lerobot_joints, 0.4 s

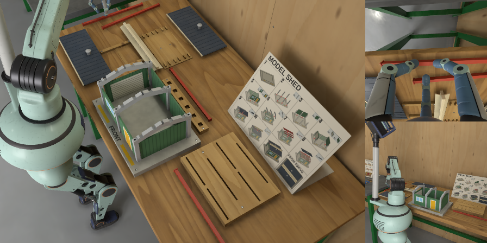R joints -51 56 59 -8 63 87, 398 501 29, 0 -5 -100, 84 -54 3, 35, tips 0 -26 147, 22 13 147, -22 13 146. Torso joints 285. Base. Camera -35 -1023 1218, 30 51 -81, 87 -50 0
{"j1.pos": -51.0, "j2.pos": 55.9, "j3.pos": 59.0, "j4.pos": -8.3, "j5.pos": 63.0, "j6.pos": 87.2, "grip.pos": 25, "thumb_x.pos": 0.0, "thumb_y.pos": -25.9, "thumb_z.pos": 146.6, "index_x.pos": 22.0, "index_y.pos": 12.7, "index_z.pos": 146.6, "middle_x.pos": -21.9, "middle_y.pos": 12.8, "middle_z.pos": 146.4, "t1.pos": 284.8, "forward.pos": 0.0, "left.pos": 0.0, "turn_left.pos": 0.0}

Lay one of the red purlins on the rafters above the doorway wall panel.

{"j1.pos": -50.8, "j2.pos": 58.6, "j3.pos": 57.8, "j4.pos": -8.5, "j5.pos": 61.4, "j6.pos": 86.8, "grip.pos": 25, "thumb_x.pos": 0.0, "thumb_y.pos": -25.8, "thumb_z.pos": 147.0, "index_x.pos": 22.2, "index_y.pos": 12.9, "index_z.pos": 146.8, "middle_x.pos": -22.5, "middle_y.pos": 13.0, "middle_z.pos": 146.6, "t1.pos": 284.7, "forward.pos": -0.1, "left.pos": -0.1, "turn_left.pos": 0.0}
